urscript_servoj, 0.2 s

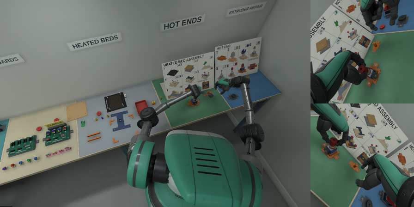R joints 77 21 -44 42 70 -71 -37, 698 -191 125, 0 0 -100, 71 70 0, 25, tips 15 19 124, 15 74 125, 6 44 75, -10 40 67, -21 39 60. L joints 74 9 -68 68 37 -70 46, 639 -35 90, 2 -1 -100, -99 17 -2, 19, tips 15 -31 123, 24 -64 124, 7 -66 124, -10 -43 56, -22 -41 51. Torso joints 275. Base. Camera -111 92 1061, 54 14 -83, 21 -98 -3
servoj([1.3453, 0.3702, -0.7653, 0.7383, 1.2233, -1.2321, -0.6401]) # right
rq_move(190) # right
set_thumb([0.015, 0.019, 0.124]) # right
set_index([0.015, 0.074, 0.125]) # right
set_middle([0.006, 0.044, 0.075]) # right
set_ring([-0.010, 0.040, 0.067]) # right
set_little([-0.021, 0.039, 0.060]) # right
servoj([1.2971, 0.1652, -1.1853, 1.1856, 0.6491, -1.2238, 0.7982]) # left
rq_move(205) # left
set_thumb([0.015, -0.031, 0.123]) # left
set_index([0.024, -0.064, 0.124]) # left
set_middle([0.007, -0.066, 0.124]) # left
set_ring([-0.010, -0.043, 0.056]) # left
set_little([-0.022, -0.041, 0.051]) # left
set_torso([0.275])
set_base([0.000, 0.000, 0.0000])

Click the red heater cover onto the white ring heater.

set_thumb([0.014, 0.019, 0.125]) # right
servoj([1.2899, 0.1705, -1.1932, 1.1972, 0.6334, -1.2122, 0.8116]) # left
rq_move(244) # left
set_thumb([0.020, -0.066, 0.106]) # left
set_index([0.021, -0.046, 0.118]) # left
set_middle([0.006, -0.049, 0.117]) # left
set_ring([-0.011, -0.043, 0.055]) # left
set_little([-0.021, -0.041, 0.052]) # left
set_base([0.000, 0.000, -0.0003])
